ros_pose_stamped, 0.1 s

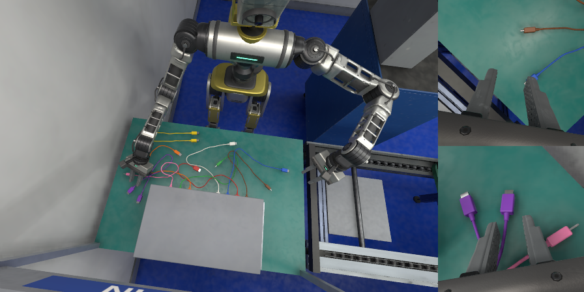R 544 -410 28, 65 -25 -72, -36 -93 0, 29. L 444 314 190, 19 -28 -94, -82 -57 0, 34. Base. Camera 666 -42 971, -35 -1 -94, -14 99 4
right_pose: {position: {x: 0.5442, y: -0.4104, z: 0.0276}, orientation: {x: 0.912, y: -0.168, z: 0.369, w: 0.068}}
right_gripper: {position: 0.0286}
left_pose: {position: {x: 0.4439, y: 0.3138, z: 0.1905}, orientation: {x: 0.873, y: -0.456, z: 0.153, w: 0.082}}
left_gripper: {position: 0.0339}
base: {forward: 0.0000, left: 0.0000, turn_left: 0.000}

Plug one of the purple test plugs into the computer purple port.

right_pose: {position: {x: 0.5314, y: -0.4043, z: 0.0539}, orientation: {x: 0.912, y: -0.205, z: 0.345, w: 0.080}}
right_gripper: {position: 0.0326}
left_pose: {position: {x: 0.4440, y: 0.3140, z: 0.1907}, orientation: {x: 0.873, y: -0.456, z: 0.153, w: 0.081}}
base: {forward: 0.0001, left: 0.0000, turn_left: 0.000}
